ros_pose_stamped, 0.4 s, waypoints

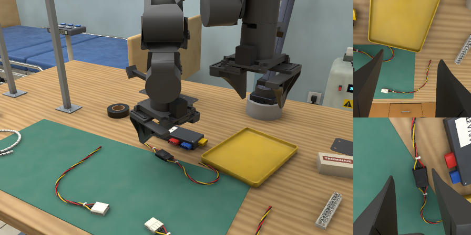R 354 -118 52, -5 -5 -100, -98 19 4, 52. L 259 84 157, 1 3 -100, 5 100 3, 75. Camera 805 279 393, -72 -53 -45, -59 81 0
right_pose: {position: {x: 0.3536, y: -0.1177, z: 0.0525}, orientation: {x: 0.637, y: -0.770, z: 0.003, w: 0.036}}
right_gripper: {position: 0.0520}
left_pose: {position: {x: 0.2594, y: 0.0841, z: 0.1571}, orientation: {x: 0.025, y: 1.000, z: 0.015, w: 0.006}}
left_gripper: {position: 0.0750}

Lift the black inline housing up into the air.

right_pose: {position: {x: 0.3435, y: -0.0978, z: 0.0122}, orientation: {x: 0.641, y: -0.767, z: -0.003, w: 0.007}}
right_gripper: {position: 0.0420}
